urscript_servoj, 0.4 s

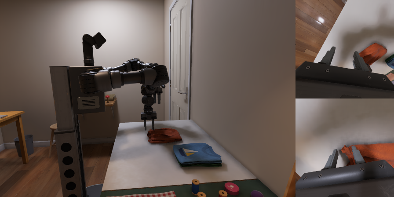R joints 95 2 -116 106 -64 -3 -68, 435 -40 34, 3 0 -100, 99 -17 3, 44. L joints 108 22 -109 93 -69 21 -5, 553 139 187, -4 -15 -99, 22 -96 14, 58. Torso joints 718. Base. Camera 148 -1148 468, 24 95 -18, 97 -25 -2
servoj([1.6664, 0.0359, -2.0323, 1.8524, -1.1144, -0.0555, -1.1834]) # right
rq_move(154) # right
servoj([1.8887, 0.3773, -1.9006, 1.6183, -1.2048, 0.3674, -0.0805]) # left
rq_move(120) # left
set_torso([0.718])
set_base([0.000, 0.000, 0.0000])

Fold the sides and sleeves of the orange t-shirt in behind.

servoj([1.6398, 0.0328, -2.0467, 1.8346, -1.1037, -0.0790, -1.1986]) # right
servoj([1.8937, 0.3744, -1.9087, 1.6192, -1.2053, 0.3658, -0.1237]) # left
set_base([0.000, 0.000, 0.0004])
